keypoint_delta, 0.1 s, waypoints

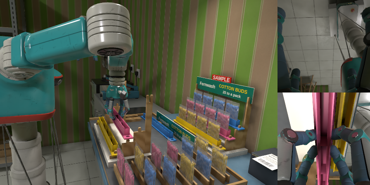R -79 250 712, 0 100 1, -91 0 41, 25, tips 0 -19 122, 20 0 122, 0 19 122, -19 0 122. L -318 51 1184, 0 100 0, 90 0 -44, 126, tips 0 73 123, 73 0 123, 0 -73 123, -73 0 123. Base. Camera 372, 1 21 98, 100 -3 0

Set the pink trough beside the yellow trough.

R499506501489500504515501493t500509496i487498494m500487494r514498494 L500500499499500501500499503 B499500500
